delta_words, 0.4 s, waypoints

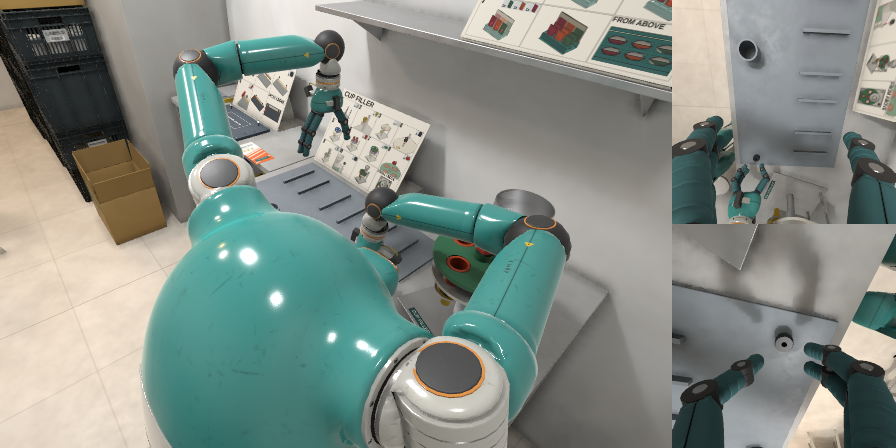R 86 675 653, -12 99 8, -55 0 -83, 43, tips 0 -31 145, 12 29 146, -12 29 146. L -8 446 919, 0 100 0, 76 0 64, 126, tips 0 75 145, 12 -74 147, -12 -74 147. Base. Camera 748, 3 62 79, 100 -4 0

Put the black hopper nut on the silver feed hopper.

R left 3 down 43 away 3 tipaway 0 open 1t500500500i500501500m500501500 L right 0t500499501i500500500m500500500 B500500500
